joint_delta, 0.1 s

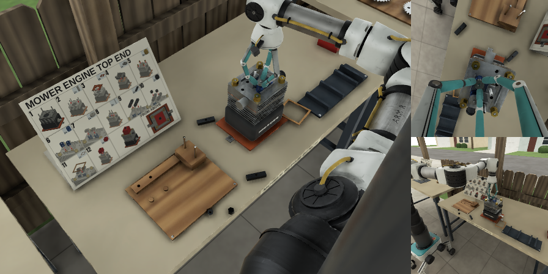R joints 56 91 -54 98 90 -91 27, 420 -647 224, 0 0 -100, 95 -33 0, 17, tips 0 -15 198, 14 5 199, -13 8 199. Torso joints 400. Base. Camera 8 103 1024, 40 -48 -79, -77 -64 0

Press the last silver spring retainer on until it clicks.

R502499502498500496499501t500499499i501501499m499501499 B500500500
